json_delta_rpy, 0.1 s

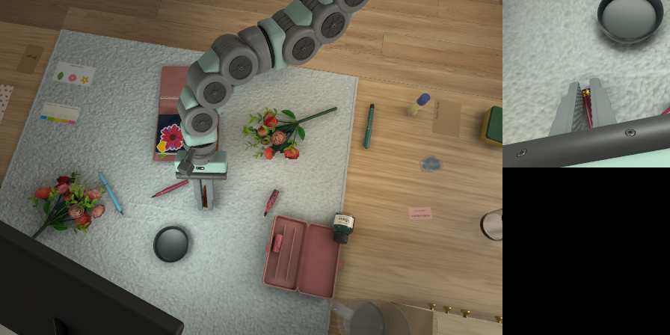R 557 -173 24, 58 10 -81, 17 -99 0, 12. Base. Camera 684 -30 891, -26 -6 -96, -19 98 -1

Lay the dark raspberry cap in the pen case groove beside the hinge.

{"arm": {"position": {"x": 1.7, "y": 3.6, "z": 12.9}, "rotation": {"roll": 0.1, "pitch": -0.2, "yaw": 0.0}, "grip": 0.08}}
